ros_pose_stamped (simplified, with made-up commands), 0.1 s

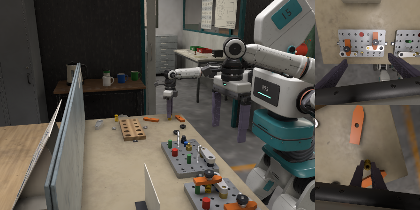R 474 -481 883, 0 0 -100, -50 -87 1, 21. L 499 360 1126, 0 0 -100, 17 -99 0, 128. Base. Camera 890 1137 1476, -20 -93 -30, -98 21 0
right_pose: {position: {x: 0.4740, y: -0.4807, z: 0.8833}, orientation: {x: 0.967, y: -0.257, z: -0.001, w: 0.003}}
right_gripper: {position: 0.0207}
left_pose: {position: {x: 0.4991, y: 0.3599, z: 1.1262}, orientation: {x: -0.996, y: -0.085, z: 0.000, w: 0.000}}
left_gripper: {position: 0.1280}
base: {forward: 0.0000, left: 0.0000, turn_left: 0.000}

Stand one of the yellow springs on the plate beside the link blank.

right_pose: {position: {x: 0.4748, y: -0.4597, z: 0.8983}, orientation: {x: 0.968, y: -0.252, z: -0.001, w: 0.003}}
right_gripper: {position: 0.0002}
left_pose: {position: {x: 0.4990, y: 0.3602, z: 1.1260}, orientation: {x: -0.996, y: -0.085, z: 0.000, w: 0.000}}
